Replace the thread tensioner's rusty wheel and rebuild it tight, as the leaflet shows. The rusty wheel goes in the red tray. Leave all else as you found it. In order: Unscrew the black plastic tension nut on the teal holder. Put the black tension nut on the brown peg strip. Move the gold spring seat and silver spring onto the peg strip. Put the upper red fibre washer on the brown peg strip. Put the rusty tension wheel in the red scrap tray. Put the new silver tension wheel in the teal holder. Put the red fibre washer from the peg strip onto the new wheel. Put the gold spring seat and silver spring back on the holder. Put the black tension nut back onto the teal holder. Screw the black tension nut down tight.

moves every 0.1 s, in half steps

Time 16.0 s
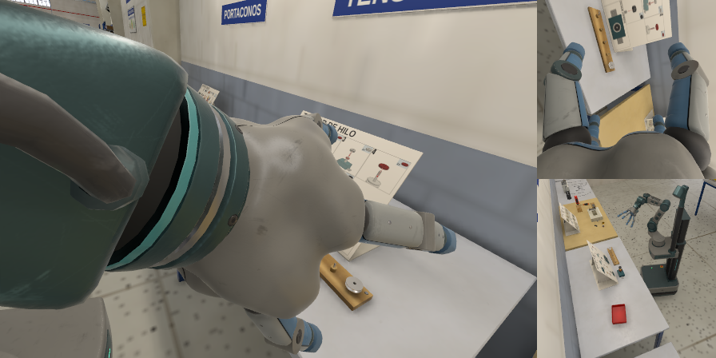C526 R516534296555555563584468455160t500407658i593500658m500593658r407500658e418512249

hold
B500500502
B500500506
B500500513
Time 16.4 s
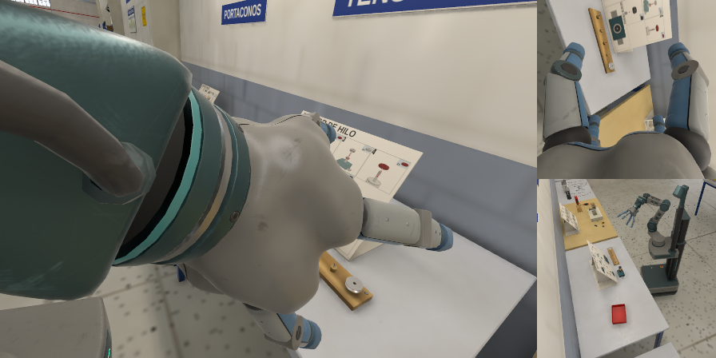C526 R516534297554555564584468456160t500407658i593500658m500593658r407500658e418512249

B500500520
B500500527
B500500532
B500500538
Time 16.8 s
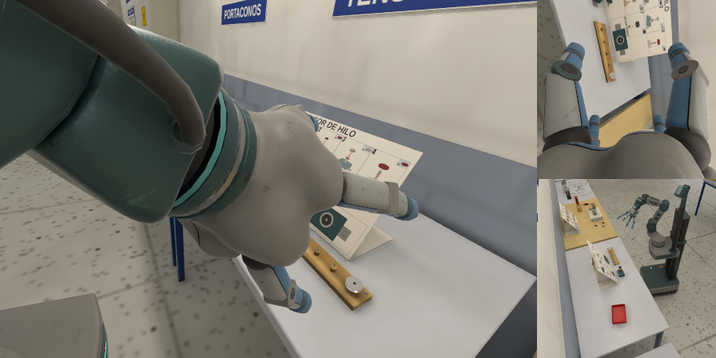C526 R514534306548555568588468464160t500407658i593500658m500593658r407500658e420512250

R499500503 B500500543
B500500549
B500500554
B500500558
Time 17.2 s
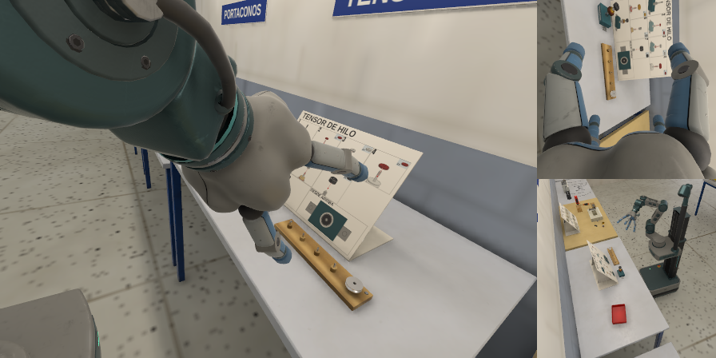C526 R507534321537555575592468477160t500407658i593500658m500593658r407500658e423512252

B500500562
B500500567
B500500571
B500500574
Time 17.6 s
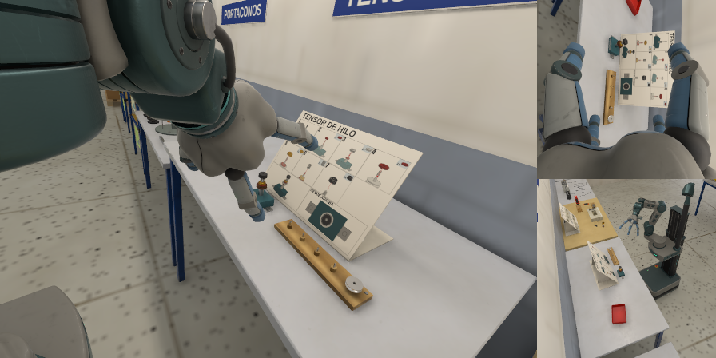C526 R496534341521555581595468497160t500407658i593500658m500593658r407500658e428512255

B500500577
B500500580
B500500582
B500500583
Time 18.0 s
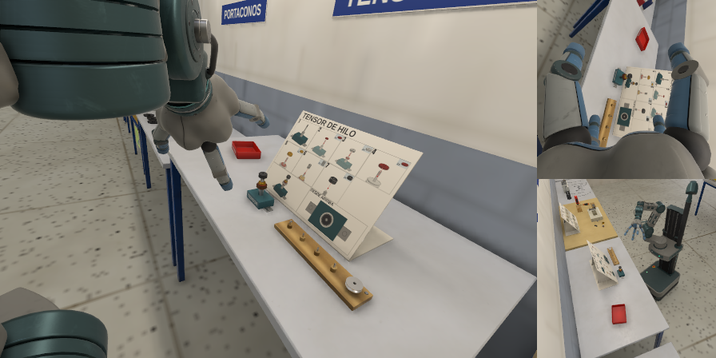C526 R477534359501555584593468520160t500407658i593500658m500593658r407500658e432512260

B500500584
B500500585
B500500585
B500500585
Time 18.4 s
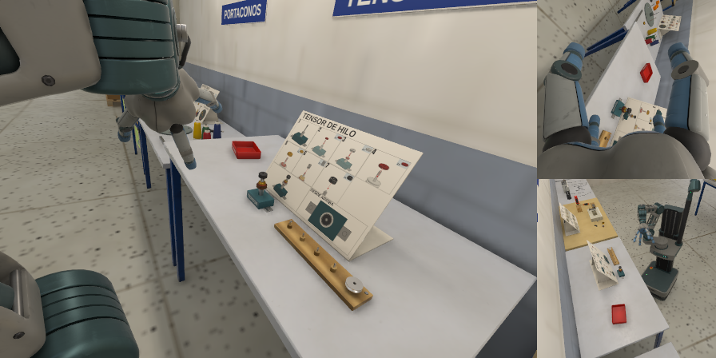C526 R454534374479555581585468543160t500407658i593500658m500593658r407500658e435512266

B500500584
B500500583
B500500580
B500500578
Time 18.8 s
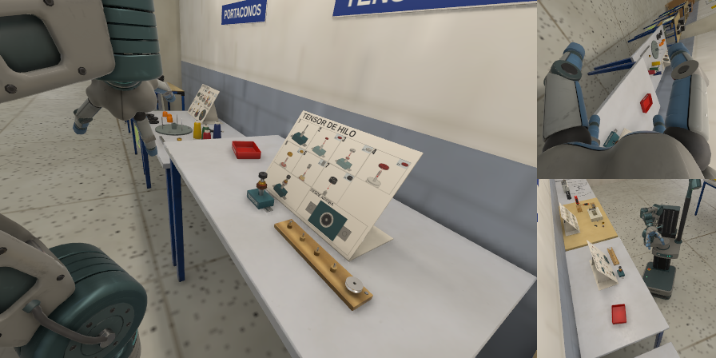C526 R428534381460555573571468563160t500407658i593500658m500593658r407500658e437512272

B500500575
B500500572
B500500568
B500500564
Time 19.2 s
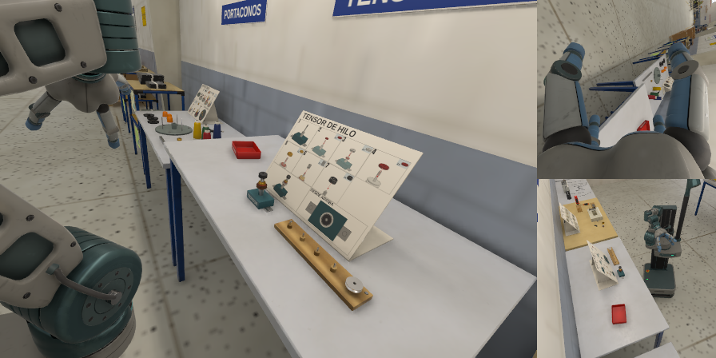C526 R405534382445555563556468576160t500407658i593500658m500593658r407500658e437512278

B500500559
B500500554
B500500549
B500500544
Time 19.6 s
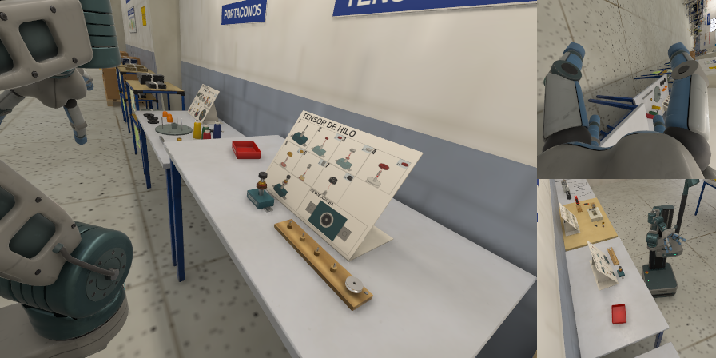C526 R387534380436555553543468584160t500407658i593500658m500593658r407500658e436512282

B500500538
B500500532
B500500526
B500500521
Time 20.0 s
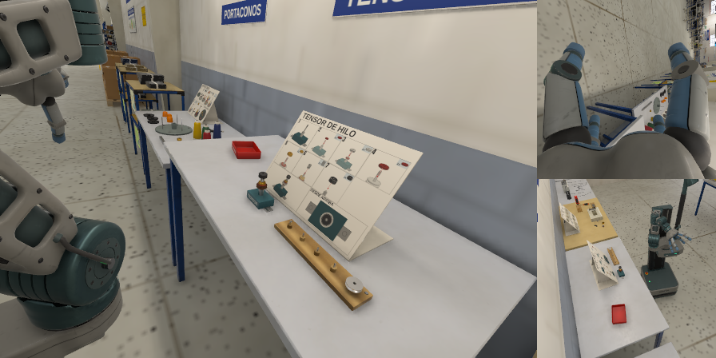C526 R378534377431555547535468588160t500407658i593500658m500593658r407500658e435512285

R503500501 B500500514
B500500508
hold
hold
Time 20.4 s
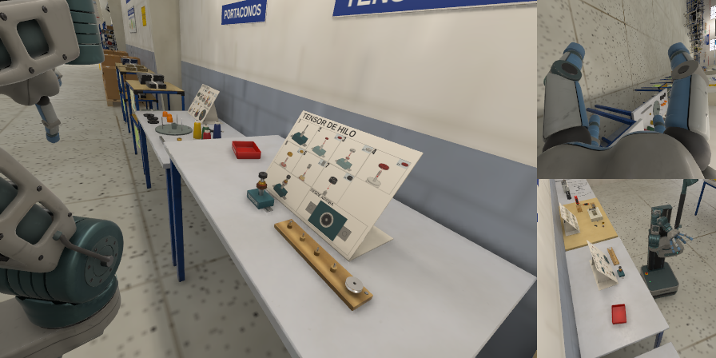C526 R376534377430555546533468589160t500407658i593500658m500593658r407500658e434512286

hold
B502500500
B511500500
B523500500
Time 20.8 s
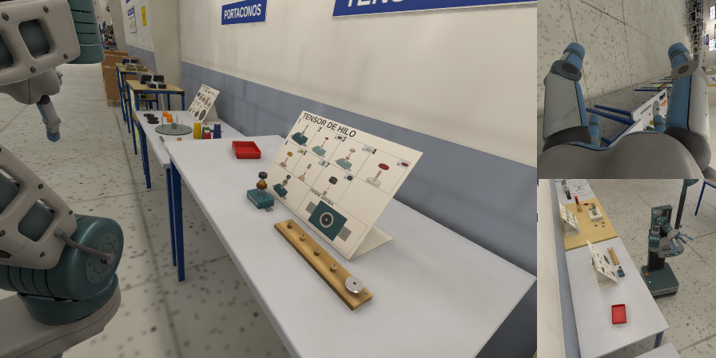C526 R375533379430555546533468589160t500407658i593500658m500593658r407500658e434512287

B535500500
B546500500
B554500501
B560500501
